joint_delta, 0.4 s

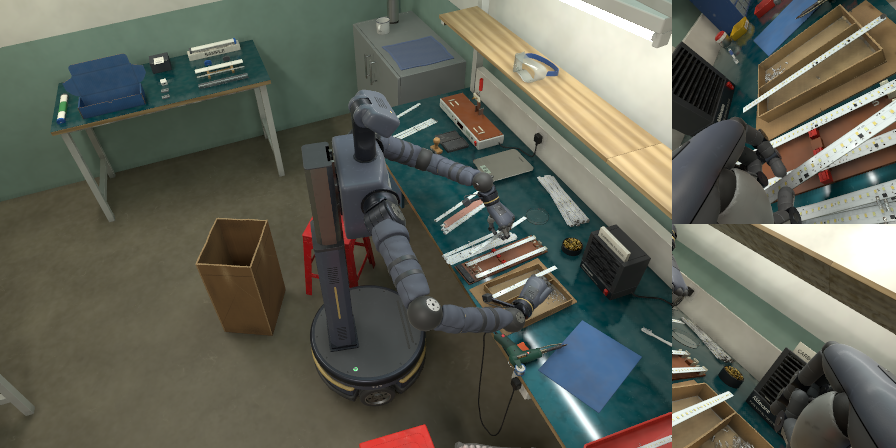R joints 36 80 -64 91 19 35 52, 542 -366 892, 53 47 -71, 53 47 71, 0, tips 21 44 80, 17 48 124, 6 43 74, -10 41 66, -22 39 60. L joints 49 17 -61 93 50 -64 0, 521 -63 824, 3 -4 -100, -48 87 -5, 4, tips 17 -33 107, 18 -59 108, 6 -45 66, -10 -42 59, -22 -40 53. Torso joints 654. Base. Camera -104 -1379 2293, 1 72 -70, 99 -11 -10

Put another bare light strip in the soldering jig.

R500500500501500500500500t500500500i500500500m500500500r500500500l500500500 L532406473339597546307496t499497499i501505497m500500500r500500500l501500501 B500500500
